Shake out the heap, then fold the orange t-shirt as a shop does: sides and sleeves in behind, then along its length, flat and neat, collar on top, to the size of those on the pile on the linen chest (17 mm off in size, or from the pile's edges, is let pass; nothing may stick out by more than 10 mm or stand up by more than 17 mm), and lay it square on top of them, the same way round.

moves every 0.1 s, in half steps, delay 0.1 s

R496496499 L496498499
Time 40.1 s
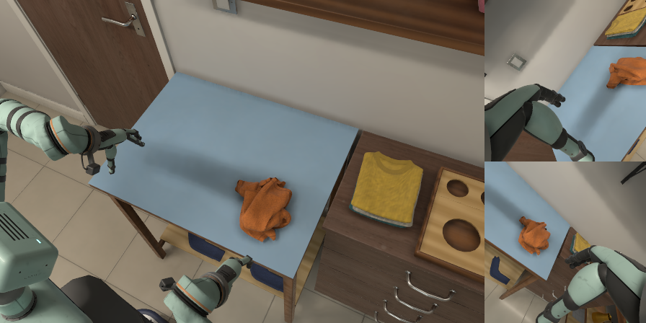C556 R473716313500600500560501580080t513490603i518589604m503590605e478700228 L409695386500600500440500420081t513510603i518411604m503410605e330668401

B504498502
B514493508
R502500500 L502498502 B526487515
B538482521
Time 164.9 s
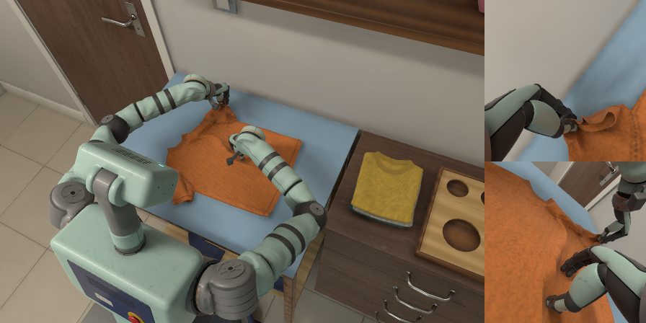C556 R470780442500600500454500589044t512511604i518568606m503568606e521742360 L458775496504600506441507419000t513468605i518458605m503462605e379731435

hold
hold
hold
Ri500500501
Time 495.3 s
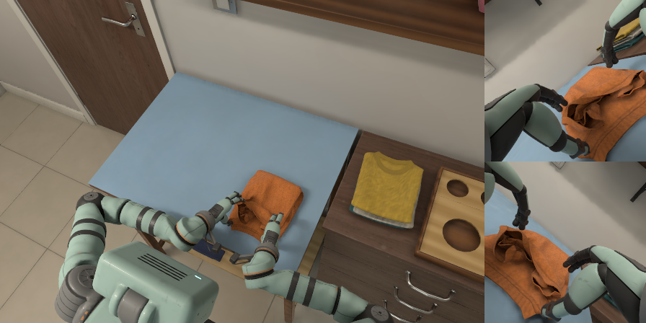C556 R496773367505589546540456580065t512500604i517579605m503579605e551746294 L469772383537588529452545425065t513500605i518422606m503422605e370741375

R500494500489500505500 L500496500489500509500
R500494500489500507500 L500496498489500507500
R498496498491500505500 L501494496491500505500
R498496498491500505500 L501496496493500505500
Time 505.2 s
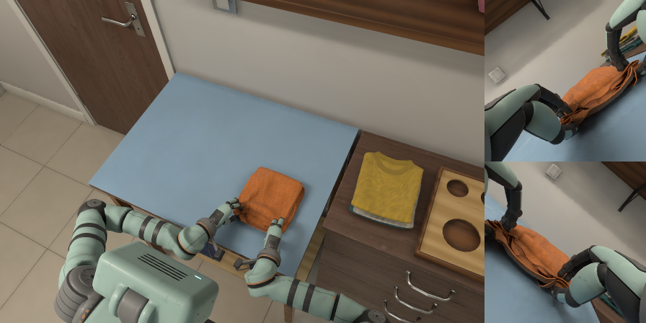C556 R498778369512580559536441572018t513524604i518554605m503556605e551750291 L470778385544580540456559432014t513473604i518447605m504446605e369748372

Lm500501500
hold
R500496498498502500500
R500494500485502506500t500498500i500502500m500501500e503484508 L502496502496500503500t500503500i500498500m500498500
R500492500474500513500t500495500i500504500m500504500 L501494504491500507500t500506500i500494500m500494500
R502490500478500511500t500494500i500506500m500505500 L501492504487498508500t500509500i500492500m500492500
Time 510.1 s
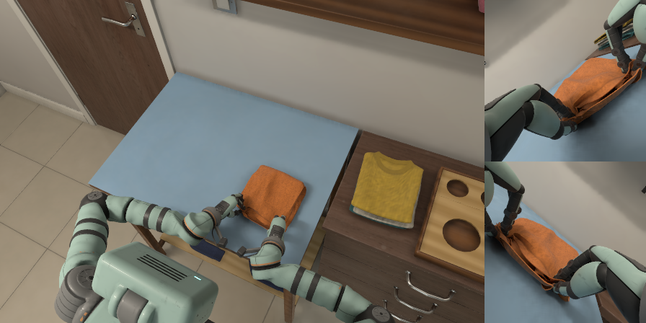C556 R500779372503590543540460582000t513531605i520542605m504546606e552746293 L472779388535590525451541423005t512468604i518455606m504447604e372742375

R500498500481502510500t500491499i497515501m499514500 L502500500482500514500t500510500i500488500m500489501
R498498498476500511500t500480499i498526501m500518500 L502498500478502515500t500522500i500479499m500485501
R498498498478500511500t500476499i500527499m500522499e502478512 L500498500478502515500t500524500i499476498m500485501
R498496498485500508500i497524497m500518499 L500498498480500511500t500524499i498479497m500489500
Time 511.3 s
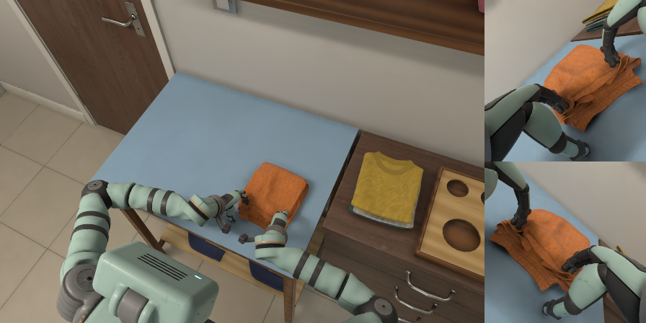C556 R499779371491598517544488589054t512503604i518570605m503571605e552740297 L471779387519598500446511416057t513499604i518430605m504429606e376733379

R499498496498500502500 L499500496498500502500t500494500i500501500
R499498496498500502500m500498500 L497500494498500502500i500501500
R497498494498500502500 L497500494498500502500
R497498494498500502500 Li500501500m500503500
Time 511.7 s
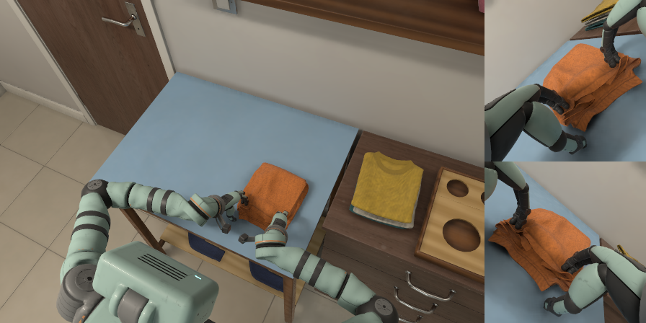C556 R499779370490598516545490589049t513508604i518570605m503570605e552739297 L471779386518598499446509416049t513491604i518430605m503429605e376733379

R497498494
R497498496498500500500
hold
hold
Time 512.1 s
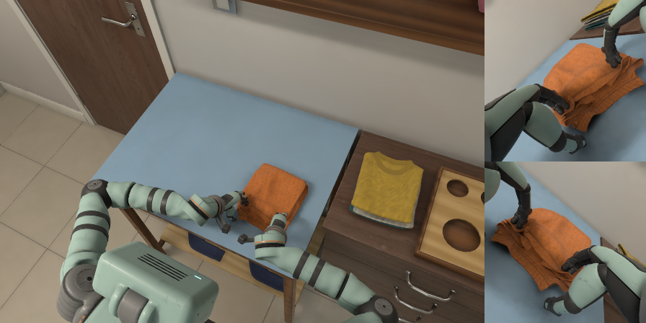C556 R498779369490598514545491589049t513508604i518570605m503570605e552739297 L471779386517598499446508416048t513491604i518431605m503431605e376732379

R500498498
Lm501501500
R502498502 L500502500 B498500500
R503498506 L503502504i500499500 B496500500
R505498509 L505500507m500501500 B494500500
R507498511 L507500511 B492500500
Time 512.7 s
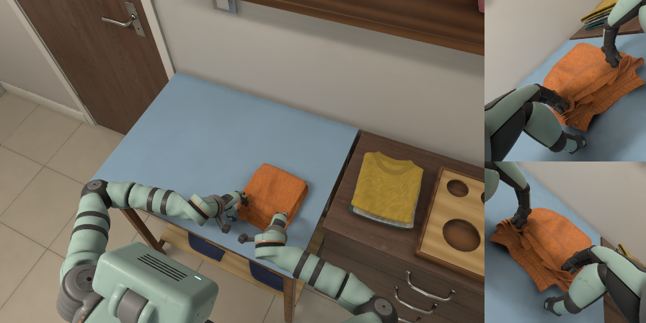C556 R498779369490598514544492589049t513508604i518570605m503569605e551739296 L471779386517598499446508416048t513491604i518431605m504431605e376732378

R508498515 L508500515 B490500500
R510498517m500500501 L510500517 B489500500
R510498519 L511500520 B488500500
R511498522 L513500522i499499500e514496504 B487500500
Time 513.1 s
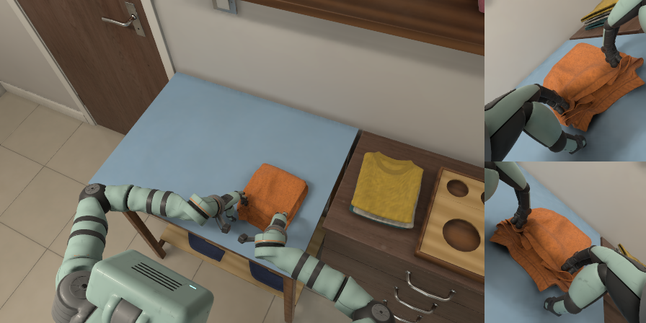C556 R498779369490598514545492589049t513508604i518570605m503569605e549739294 L470779386517598498446508416048t513491604i518431605m504430605e376732375

R513500524 L513500524m499501500e516496504 B485500500
R513500524 L513500524e516500502 B484500500
R513498524 L513500524i500499500e516502502 B485500500
R513498526 L515502526e518502502 B485500500
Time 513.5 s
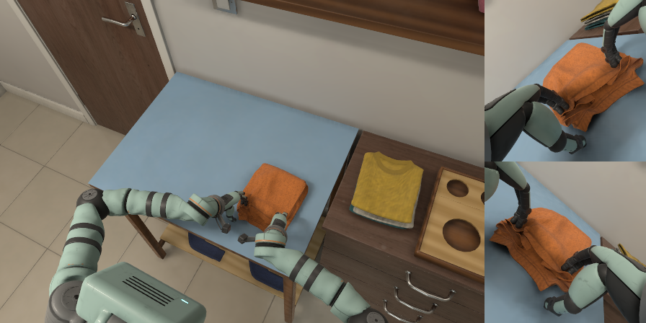C556 R498779369490598514545492589049t513508604i518570605m504570606e545738288 L470778386517598498446508416048t513491604i517430605m503430605e375731369

R514500528 L514502528m500501500 B484500500
R515500526m500500499 L513500526 B484500500
R513498522 L513500524 B485500500
R511498522 L513500524 B486500500
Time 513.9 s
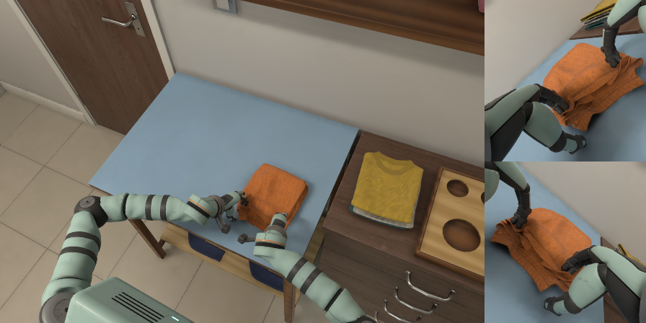C556 R498779369490599514545492589049t513508604i518570605m504570605e540737284 L470779386517598498446508416048t513491604i517430605m503430605e375731363

R511498522 L511500522i501500500 B487500500
R510498519 L510500519 B488500500
R510498517 L510500515m500501501 B490500500
R508498513 L508500513 B491500500
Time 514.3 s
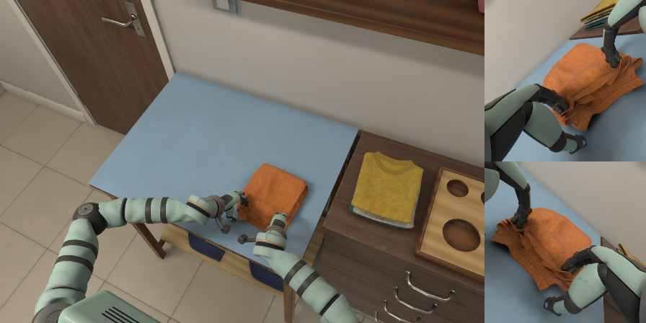C556 R498779369490598514545492589049t513508604i518570605m504570605e536737281 L470779386517598498446508416048t513491604i518430605m503430605e376731359

R505500511m500499501 L506502513 B493500500
R503498506 L503500506 B495500500
R503498504 L501502504 B497500500
Lm500501500
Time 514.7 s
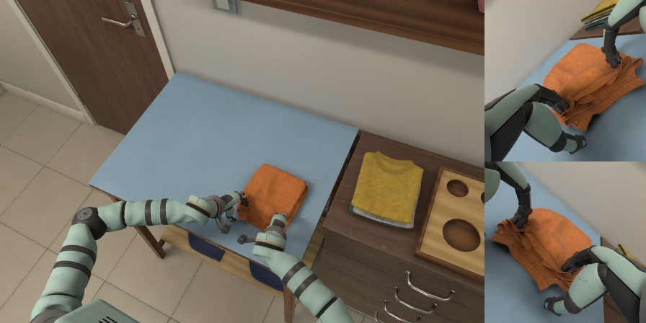C556 R498779369490598514545491589049t513508604i518570605m504570605e535736280 L470779386517598499446508416048t513491604i518430605m503430606e376731357

hold
Li499501500
hold
hold
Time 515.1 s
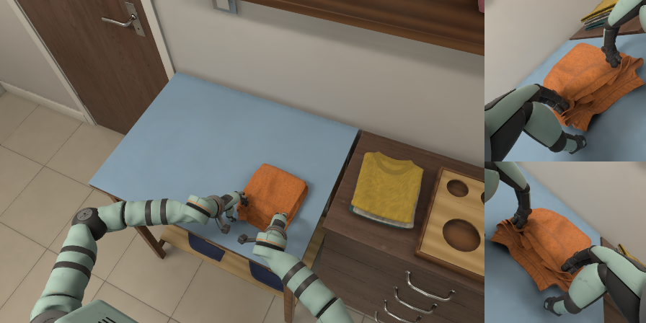C556 R498779369490598514545491589049t513508604i518570605m504570606e535736280 L470779386518598499446508416048t513491604i518430605m504431605e376731357

R499492496502500500500t500496500i500505500m499504500 L499492496502500498500t499505500i500495500m500495500
R499486494504500499500t500492500i500509500m499510500 L497486494504498499500t499509501i500489500m500489500
R499484496504500499500m499511499 L497486496504498499500i500489500m500488500
R500486498504500499500m500506499 L499486496t500505500i500495500m500494500
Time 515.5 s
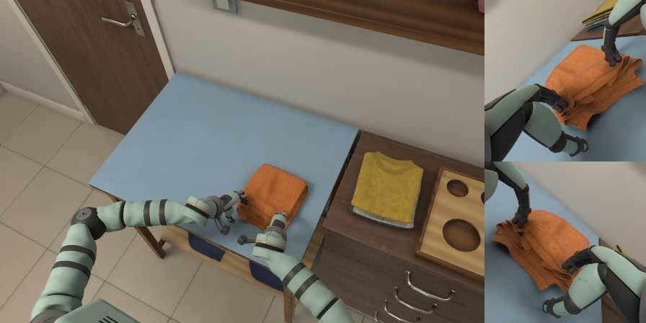C556 R498777369491598516545489589060t513503604i518576605m503576606e535736279 L470777386518598501447511416061t512497605i518423606m503424605e375731357

R500490502500500500500m501501500 L501490496498500500500m500499500
R502496502494500503500 L502496498494500503500i500501500m500502500
R502502502487500506500 L500502500491500507500i500501500
R502504502485500506500 L500504500487500508500
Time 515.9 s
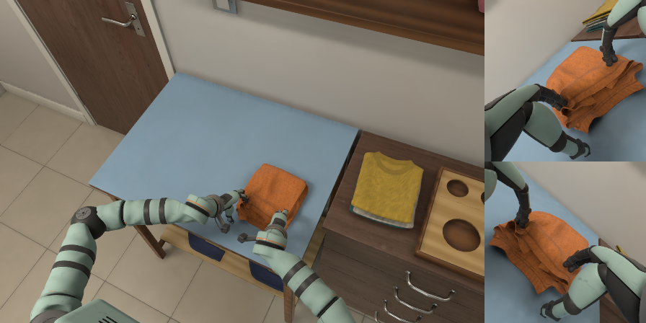C556 R498777369489599512545494589066t513500604i518578605m504579605e535735280 L470777385516599497447506416067t513500605i517421605m503421605e376729357

R500504500487500506500 L500504500487500508500
R500504498489500507500 L500502498489500507500
L500500498493500505500
R500500498498500502500 L500500498
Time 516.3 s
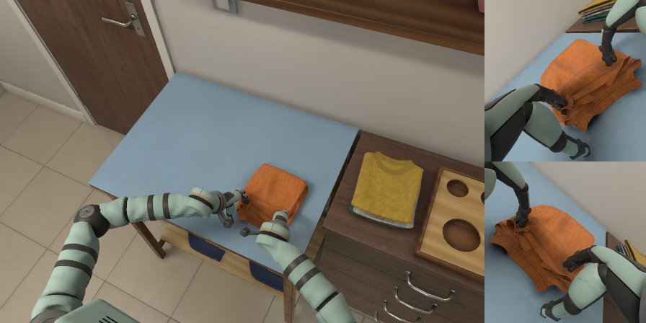C556 R498778369485599505545503589066t513500604i518579605m504580605e534734282 L470777385511599489447497416067t513500605i517421605m503421605e379728357

Rm499499500
Rm499498500
Lm500501500
R498504498498500500500 L500504498
R498508498 L498508498500502500500
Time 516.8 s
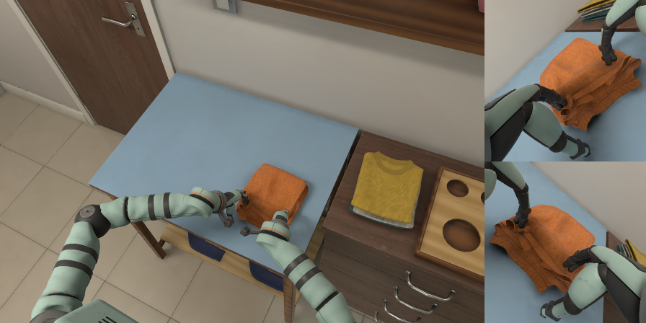C556 R498778370485599504545503589066t513500604i518579605m503579605e533734282 L470778385511599489447497416066t513500605i517421605m503421605e379728357

R497508494 L497508494m500501500
R494506487m500498501 L496508487i501501500
R492506483m500497501 L492506483
R491506479m500496501 L489506478m500503501
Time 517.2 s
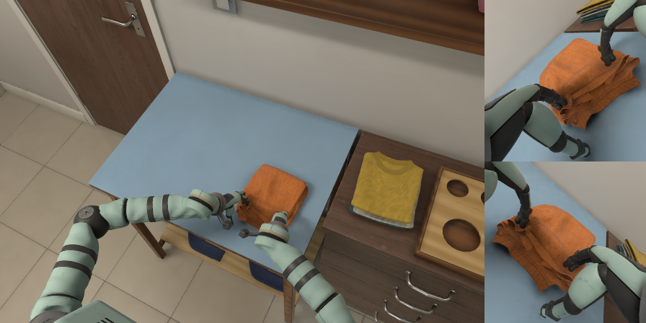C556 R498778368485599505545503589067t513500604i518579605m504581605e534734282 L470778384512599490446498416068t513500605i518420605m504419605e378729357

R487506474m499495501 L487506476i500502500
R487506474 L487506474m499504501
R487506476m499494501 L485506474
R487506476 L485506474m499505501
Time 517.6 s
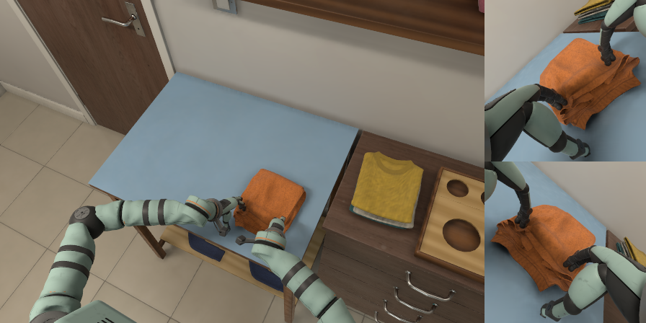C556 R495778363485599505545502589067t513500604i518579605m504581605e536735279 L467778379512599490446498416067t513500605i518421605m504420605e374729357

R487506474 L487506474
R487506474m499494501 L487506476
R487506474498500502500 L487506476498500502500i500502500m500505501
R487506474m499494501 L487506474
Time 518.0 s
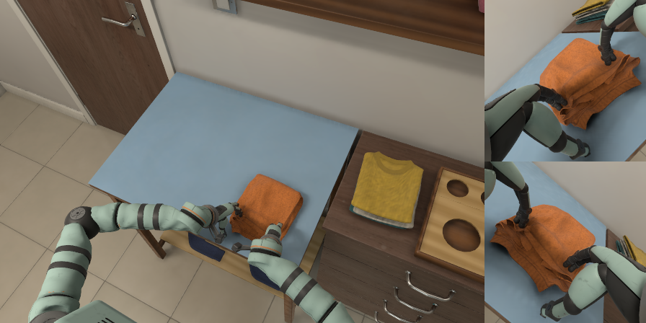C556 R492778358485599505545502589066t513500604i518579605m503579605e537736277 L464778374512599491446499416066t513500605i518421605m504421605e371729357

R487506476 L487506474i499502500
R487506476 L487506474
R487506474m500495501 L487506474i499501501m499504501
R487506474e504498497 L487506474
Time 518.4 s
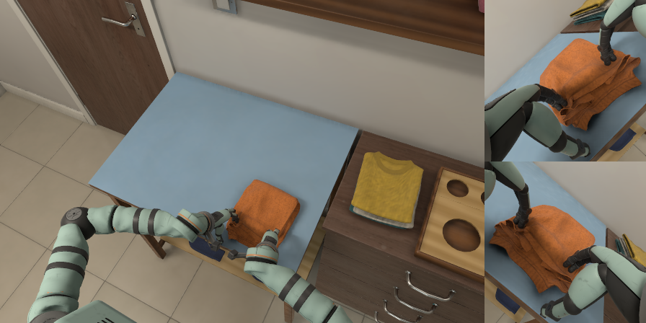C556 R490778354485599505545502589066t513500604i518579605m503578605e538736276 L462778370512599491446499416066t513500605i517422605m504422605e370729357

R487506474 L485506474498500500500i500500501e492498499
R487506476498500502500m500495502 L485508474
R487506476 L487506474
R487508476 L487506474i500501500m500504501
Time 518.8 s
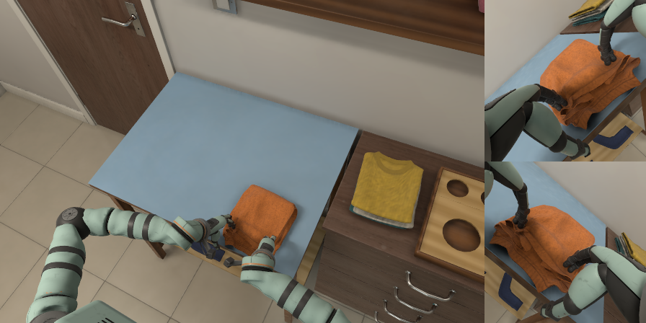C556 R488778349485599506545501589066t513500604i518579605m504578606e539736275 L459778365513599491446500416066t513500605i517421606m503421605e367728356

R487508476 L487508476
R489508476 L489508476i500501499
R491508479m499495500 L489506478
R490508481 L490506483m499504500
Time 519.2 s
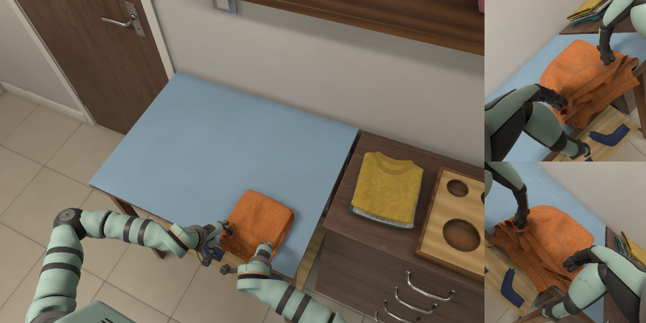C556 R486778345486599506545501589066t513500604i518579605m504579606e540736274 L457778360513599491446500416066t513500605i517422605m504421606e365729356

R492508485 L492508485
R493508489498500502500 L494508487
R495508491
Rm499496500 L499506494i501500501m500504501
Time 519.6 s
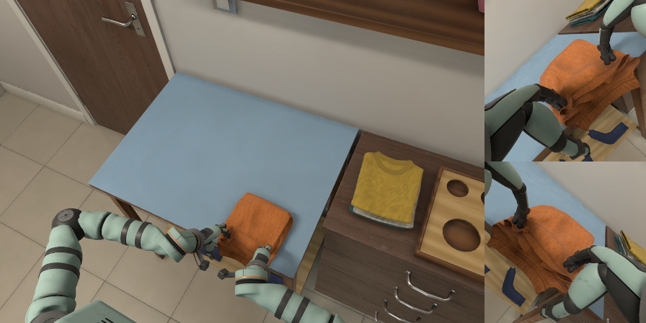C556 R484778343486599507545501589065t513500604i518579605m504578605e540737274 L456778358513599491446500416066t513500605i517422605m503421605e364729356

hold
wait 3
Rm499496501
L499506496498500502500
hold
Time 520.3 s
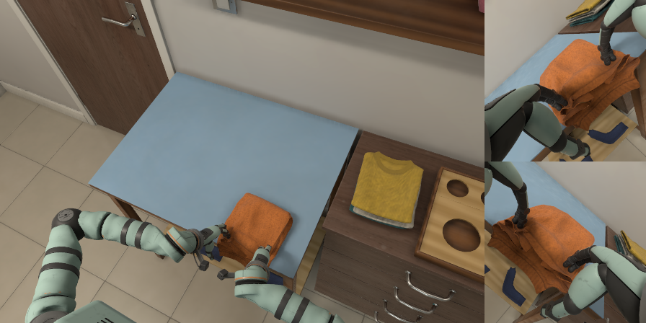C556 R484778342486599506545501589065t513500604i518579605m504578605e540737273 L456778358513599491446500416066t513500605i518422606m503421605e364729356

Rm498497502
Li500500499
Ri500500501
L501508496
R497508494m499497501 L499508492
R495510489i500500499 L496508487
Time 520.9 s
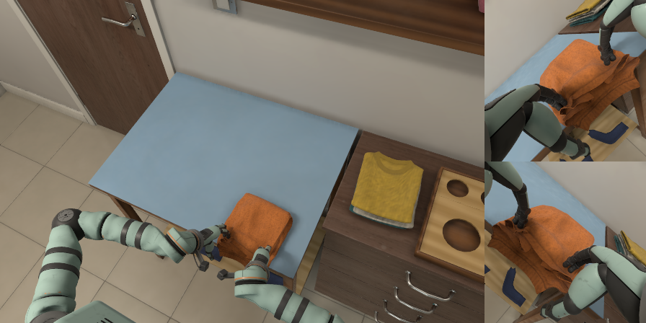C556 R484778342486599507545500589066t513500604i518579606m503579606e540737273 L456778357513599492446500416066t513500605i518421605m504421605e364729356

R494510485 L494510485
R492510483m499495501 L492510483
R490512483 L490510481i499501501
R488512482496500501500m500493501 L490510481
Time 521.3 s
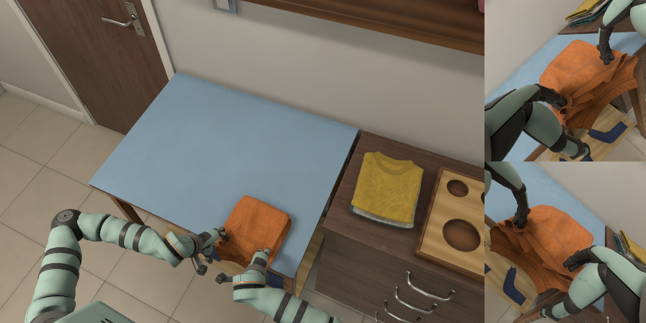C556 R483778339486599507545500589067t513500604i518579605m503582605e540737273 L454778354513599492446500416067t513500605i518421605m504420605e363729356

R489510480498500502500m500492501 L490510481498500502500
R490508481502500500500m500491501 L490508483502498498500m499506501
R492504487511500495500 L492504487511498493500i500502500
R495502491520500489500m499492501 L495502491518500488500
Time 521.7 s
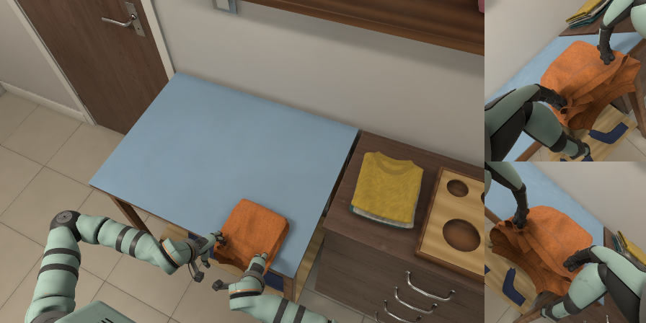C556 R482779337488599511545496589066t513500604i518579605m503579605e540738272 L453779352515599496447505416066t513500605i517421605m503421605e362730355

R497506494526500487500 L499506494522500483500
R497508496528500488500 L499508496527500481500
R497510496530500486500m500499500e493526489 L499510496529500482500m500501500
R499512496530500486500m500500499e493524491 L499510496529500482500
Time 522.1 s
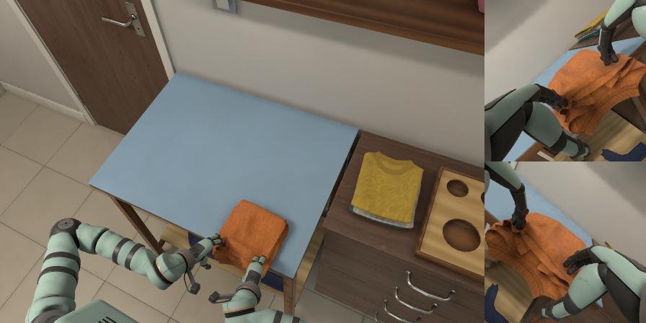C556 R481780337500594533543471586063t513500604i518579605m503574606e539745270 L453780352529594516449530419064t513500605i517423605m503425606e358739352

R498512498530500486500m501502499e493526491 L500510498527500481500i500499500m500499500
R498512498530500486500e491526491 L500512500527500481500m500498500
R500510500530500486500m500503500e491522491 L500512500529500482500m500498499
R500510500530500486500m500503500e491520493 L502510498529500482500m500498499
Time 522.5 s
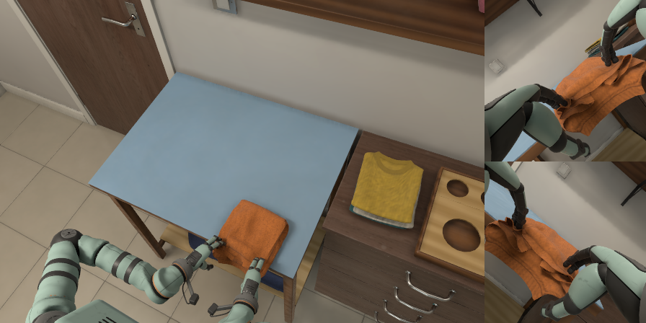C556 R482782337508586551539450578064t513500604i518579605m503575605e538749268 L453782353539586533454549427065t513500604i517422605m503424606e356745349

R500510500530500486500m500503500e488520496 L502510500529500482500m501498499
R502510500530500486500e488518496 L502510502529500482500m501498500
R502510502530500486500m500502500e488518498 L504510503529500482500
R502510502528500486500m500501500e486516500 L504510503527500481500
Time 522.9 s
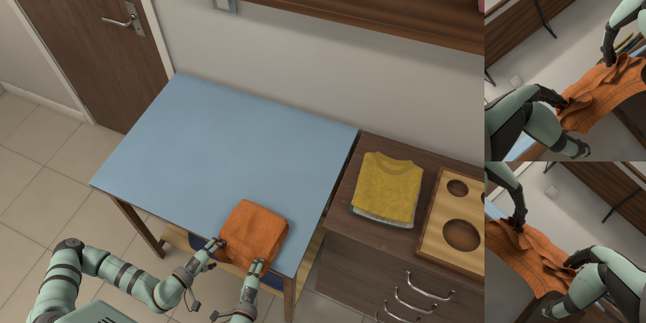C556 R482784339517570569532430564066t513500604i518579605m503578605e536754267 L454784354550571550462570440066t513500604i517422605m504422605e355752344

R502510502528500486500e486518502 L504508503527500481500
R501508504528500486500e484516502 L503508504528500484500
R501508504528500488500e484518502 L503510504526500483500
R501508504526500489500e484516502 L502508502524500485500
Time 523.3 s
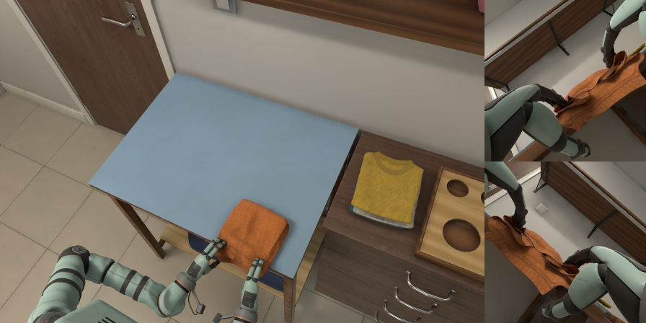C556 R483786340524552582523415547066t513500604i518579605m503579605e532758267 L455786356558551563472586456066t513500604i517422605m504421605e356758341

R502510502522500489500 L502508500520502487500
R502508500517500490500 L502506502518502488500
R502506500515500494500e489520490 L502506502513500492500
R500502500511500495500 L502504500509498495500i501500500
